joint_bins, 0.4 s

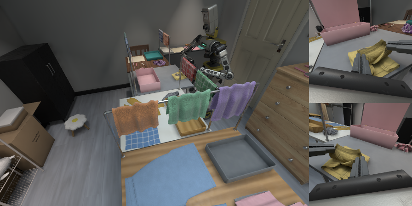R joints 36 32 -92 125 -41 -69 61, 386 12 852, 89 41 -21, 46 -81 37, 3. L joints -24 30 -23 134 -23 -26 19, 384 124 850, 92 -35 -20, -40 -85 -34, 4. Torso joints 362. Base. Camera 975 1458 1583, -12 -76 -64, -98 20 -6

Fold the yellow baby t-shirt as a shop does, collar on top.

117 128 119 117 90 130 140 9 107 107 142 116 101 170 129 10 128 128 128 128
